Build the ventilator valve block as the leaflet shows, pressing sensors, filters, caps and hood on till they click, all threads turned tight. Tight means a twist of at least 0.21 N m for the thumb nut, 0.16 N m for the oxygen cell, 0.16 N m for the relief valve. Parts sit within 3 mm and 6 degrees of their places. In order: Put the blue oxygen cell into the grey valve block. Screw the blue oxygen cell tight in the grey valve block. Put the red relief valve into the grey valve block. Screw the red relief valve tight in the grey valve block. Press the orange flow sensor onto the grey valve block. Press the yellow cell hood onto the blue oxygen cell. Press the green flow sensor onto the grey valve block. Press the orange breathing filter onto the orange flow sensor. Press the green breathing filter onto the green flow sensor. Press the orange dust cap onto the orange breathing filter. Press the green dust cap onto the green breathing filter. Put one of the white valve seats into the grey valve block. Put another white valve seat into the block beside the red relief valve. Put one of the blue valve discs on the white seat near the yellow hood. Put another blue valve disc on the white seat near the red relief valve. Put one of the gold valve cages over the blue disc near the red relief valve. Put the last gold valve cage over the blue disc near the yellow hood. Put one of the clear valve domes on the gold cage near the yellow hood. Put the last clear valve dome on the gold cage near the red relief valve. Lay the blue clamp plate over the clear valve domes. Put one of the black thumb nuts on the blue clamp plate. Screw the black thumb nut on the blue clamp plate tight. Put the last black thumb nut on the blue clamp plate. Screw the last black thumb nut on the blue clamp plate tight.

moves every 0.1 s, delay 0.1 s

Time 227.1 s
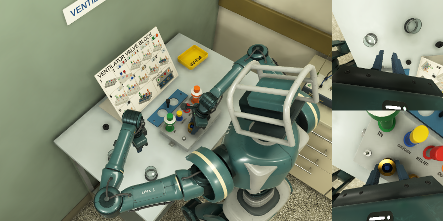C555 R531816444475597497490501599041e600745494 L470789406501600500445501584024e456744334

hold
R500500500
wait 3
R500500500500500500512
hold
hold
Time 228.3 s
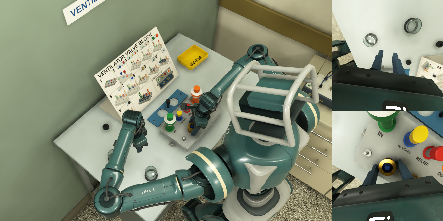C555 R531814444475597497490501599053e600745494 L471790406501600500447500585035e456744334

R509474508500499498500 L507510491503510495537
R518475518500498496500 L505516487503512494500
R526480530501497494500 L506517485503514492500
R532488538501496493500 L508516484503516491500
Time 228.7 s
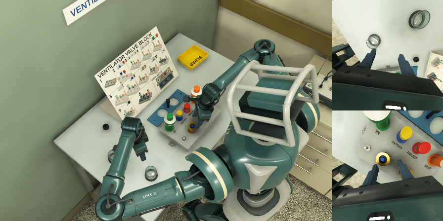C555 R539803453481598497486500599053e609738496 L474796401512599504464501593072e458745326

R535493542501495492500 L510515483503516491500
R536495543501495492500e541492502 L512515482503515492500
R536496543502496493500 L514516482502514493500
R536497542502497494500 L515517484501511495500
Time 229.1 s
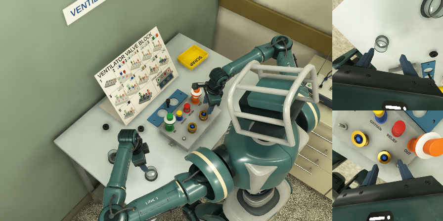C555 R554801471491600498480500598053e627735497 L479802394524597504485500599072e462744318

R537499541501497495500 L515516490500507497500
R537498542 L512513495500504498500
R536497540500499499500 L506507499
R536495540
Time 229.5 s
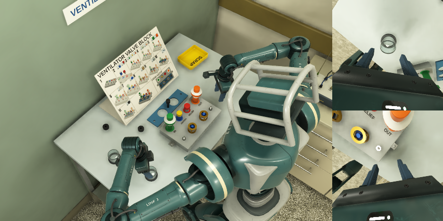C555 R567800486494600498478501597053e645737495 L483807392526597503490500600072e462745316

R535493540500501502500e539501486
R534491540500502504500e537499484 L500500500
R533489540499503505500
R532488539499504506500
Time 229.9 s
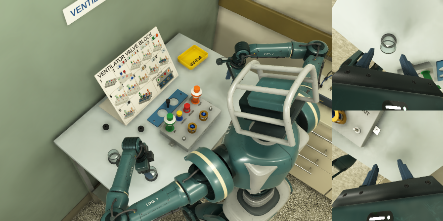C555 R583796505488599497481501598053e661737488 L483807392526597503490500599072e462745316

R532487539499505507500
R530488536499505507500
R527490531499505506500
R523493526500504505500
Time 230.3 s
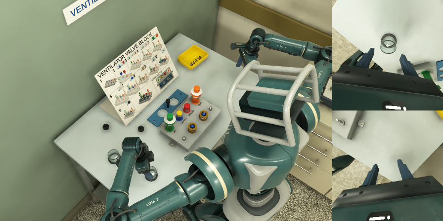C555 R594792518479598497487501599053e671739482 L483807392526597503490500599072e462745316

R519497518500502503500
R514500512500501502500
R507501505500501501500
hold
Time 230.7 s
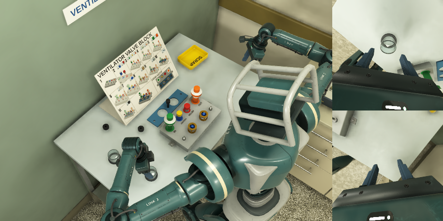C555 R600791523475597497489500599053e674740479 L483807392526597503490500599072e462745316

hold
hold
L501508500
L503517500
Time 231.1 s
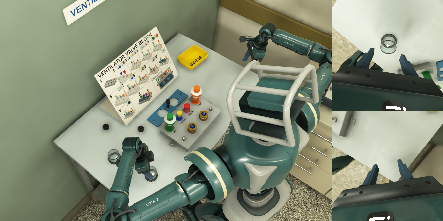C555 R600791523475597497490500599053e674740479 L484809392526597503490500599072e462745317

L502524500
L501526500
L500523500
L500517500500500501500
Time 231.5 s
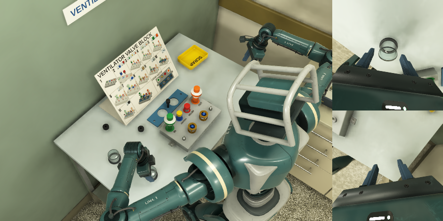C555 R600791523475597497490500599053e674740479 L484819392526597502490500599072e462747318

L500509500
L500503500
hold
L500500500500500500473
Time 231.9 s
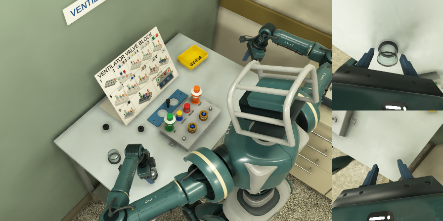C555 R600791523475597497490500599053e674740479 L484820392525597503490500599072e461748319

hold
hold
hold
hold
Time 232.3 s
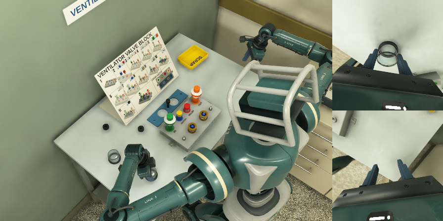C555 R600791523475597497490500599053e674740479 L484820392525597503490500599049e461748319

hold
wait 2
L498491500
L496481500
L493472505500499499500
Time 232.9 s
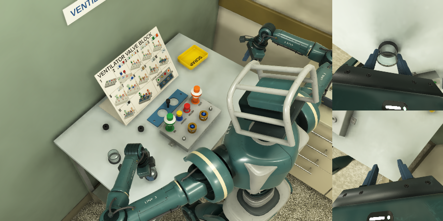C555 R600791523475597497490500599053e674740479 L483815392525597503490500599049e462747318

L494469512
L503471525500498498500
L516476535500497498500
L526482540501497498500e485505542
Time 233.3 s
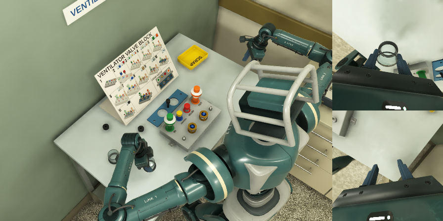C555 R600791523475597497490500599053e674740479 L485805401527596503487500599049e458748325

L533487540501497499500e486503546
L537490537501497500500
L539491535500496501500
L540491533500496501500
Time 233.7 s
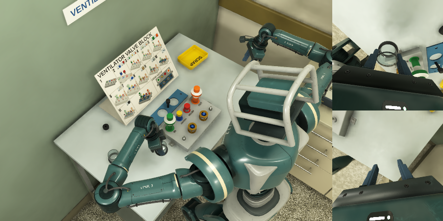C555 R600791523475597497490500599053e674740479 L499800416527596505483500598049e454749346

L540492533500495501500
L540492533501495501500
L539492534501494500500e508497555
L538492534500493500500
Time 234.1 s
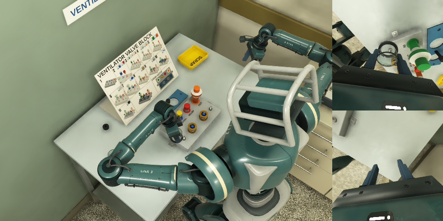C555 R600791523475597497490500599053e674740479 L516797430525597506476500597049e455750369

L536494534500493500500
L531499530500493500500
L524504526501494499500
L515509518501496499500
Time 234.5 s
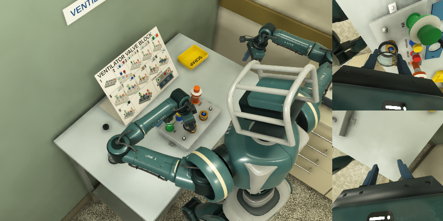C555 R600791523475597497490500599053e674740479 L529797444524597509466500594049e461750387

L507512510501497499500
L503509504
hold
hold
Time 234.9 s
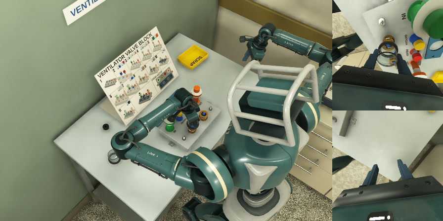C555 R600791523475597497490500599053e674740479 L531800445525596510464500593049e463752389

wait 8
L499502500
L499504499
L499505499
L500505499
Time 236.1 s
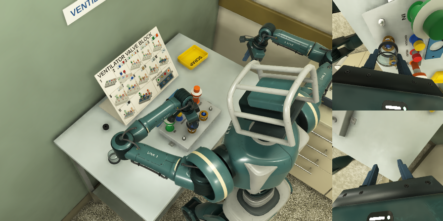C555 R600791523475597497490500599053e674740479 L530801445525596510464500593049e462753389

L500506500
L500506500
L500506500
L500506500
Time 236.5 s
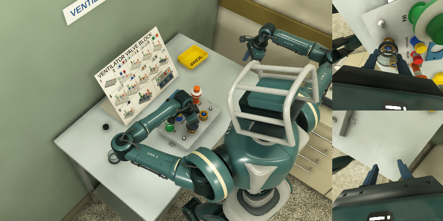C555 R600791523475597497490500599053e674740479 L530803445525596510464500593049e462754389

L500506500
L500506500
L500506500
L500506500
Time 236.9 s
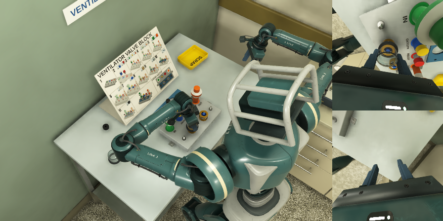C555 R600791523475597497490500599053e674740479 L530806445525596510464500593049e463755388

L500506500
L500505500
L500505500
L500506500
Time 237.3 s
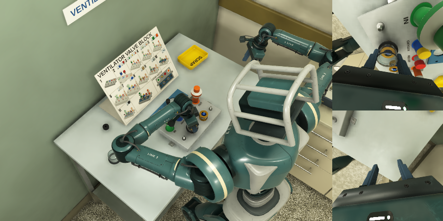C555 R600791523475597497490500599053e674740479 L530808445525596510464500593049e463756388

L500506500
L500506500
L500506500
L500506500
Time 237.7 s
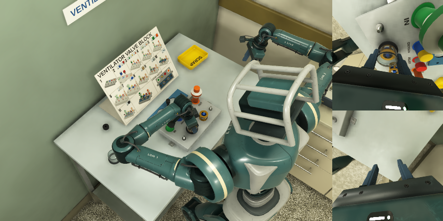C555 R600791523475597497490500599053e674740479 L530811445525596510464500593049e463758388

L500504500
L500502500
hold
hold
L500500500
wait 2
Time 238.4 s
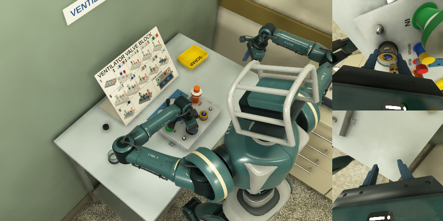C555 R600791523475597497490500599053e674740479 L530812445525596510464500593049e463758388

hold
L500500500500500500513
hold
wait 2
L500496500
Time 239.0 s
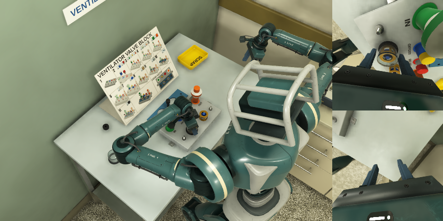C555 R600791523475597497490500599053e674740479 L530812445525596510464500593062e463758388

L500488500
L499478500500500500510
L495469498
L489461497
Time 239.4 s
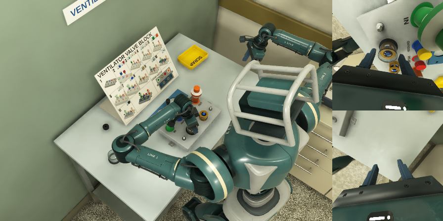C555 R600791523475597497490500599053e674740479 L530806445525596510464500593072e462754388

L480457494500501501500
L472458491499502502500
L463464489498502503500
L456474487498503505500
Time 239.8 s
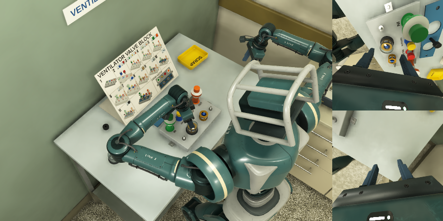C555 R600791523475597497490500599053e674740479 L521788442523597509465499594072e458745381

L450489486497504507500
L447502484497503508500
L448513483497501508500
L449519481497499509500
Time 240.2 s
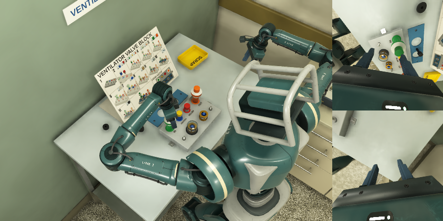C555 R600791523475597497490500599053e674740479 L500785436514599505469500595072e454744368

L451521479496497509500
L451520478496496508500e497502470
L452518479497496506500e498499469
L451517479499497504500
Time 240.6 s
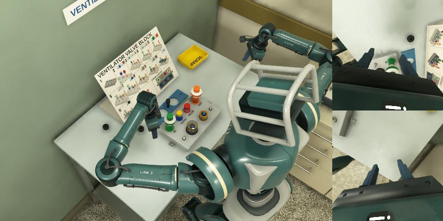C555 R600791523475597497490500599053e674740479 L480793427503600500465501594072e453745356

L451516480499499503500
L451516481
L452516482
L455517483
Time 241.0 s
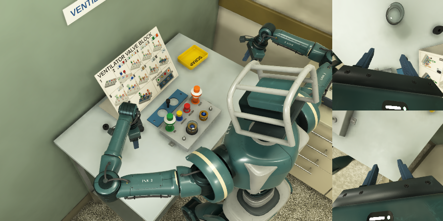C555 R600791523475597497490500599053e674740479 L459800420500600499464501593072e454746344

L460516485500501501500
L467513487
L474510490
L483507493
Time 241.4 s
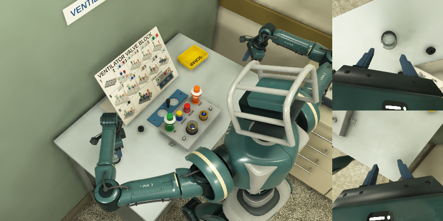C555 R600791523475597497490500599053e674740479 L444806414500600500465500594072e454748340

L492504497
hold
hold
hold
hold
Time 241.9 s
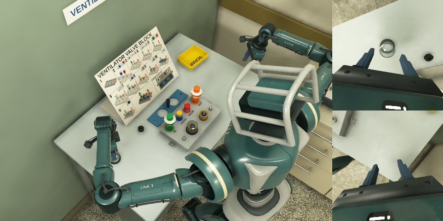C555 R600791523475597497490500599053e674740479 L441807412499600500465500594072e454748339

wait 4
L501508500
L502518500500499499500
L502525500
L501527500
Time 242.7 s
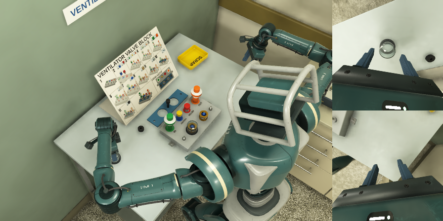C555 R600791523475597497490500599053e674740479 L441812413500600500464500593072e455750340

L500524499
L500518499
L500509500
hold
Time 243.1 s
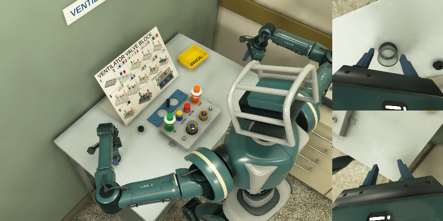C555 R600791523475597497490500599053e674740479 L441821412500600500464500593072e455752341

hold
L500500500500500500473
hold
hold
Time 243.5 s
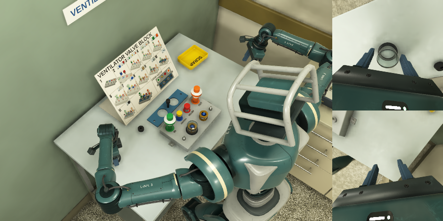C555 R600791523475597497490500599053e674740479 L441821412500600500464500593063e455752341

hold
hold
hold
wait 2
L502490501
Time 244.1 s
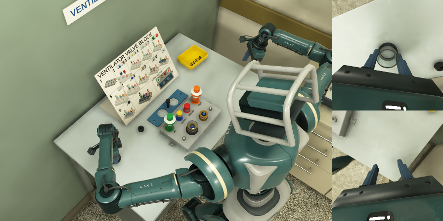C555 R600791523475597497490500599053e674740479 L441821412500600500464500593049e455752341

L506481502
L513472505
L521469508500501500500e499490501
L529465511500503499500e498487505
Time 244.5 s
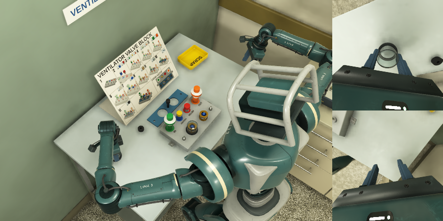C555 R600791523475597497490500599053e674740479 L445813414500600500464500593049e454749340

L534463513501504499500
L539465513501505498500
L542467513501507497500
L545471513500509497500
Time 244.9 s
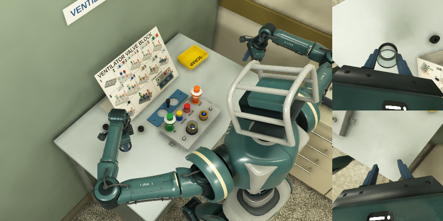C555 R600791523475597497490500599053e674740479 L462796419502600501472500596049e454745345

L547475513500510497500
L550479513501511496500
L551483512501512495500
L553487512501513495500
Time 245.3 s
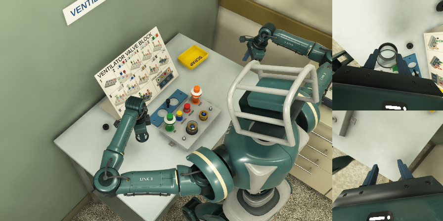C555 R600791523475597497490500599053e674740479 L480788424506600501485500599049e453743354

L553490511500514496500e501496533
L554493509500514496500e503496535
L554496509500512496500e506498538
L553501512500510498500e509500542
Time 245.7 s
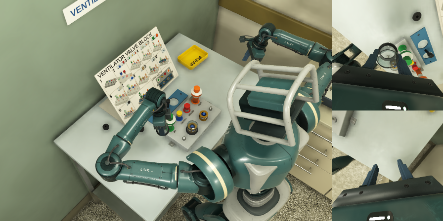C555 R600791523475597497490500599053e674739479 L505784428512599499506500600049e455742369

L551505517500508500500e514500549
L546508525501505502500e519501552
L540510532501502503500e524499552
L536512537501501503500
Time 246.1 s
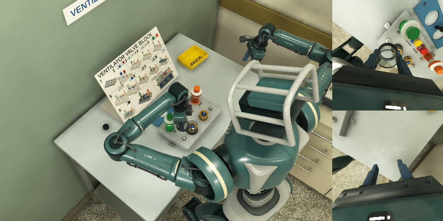C555 R600791523475597497490500599053e674740479 L522787436510599498514500599049e463742391

L534512539501501504500
L531514540501501505500
L529515539502500505500
L525516533502500504500
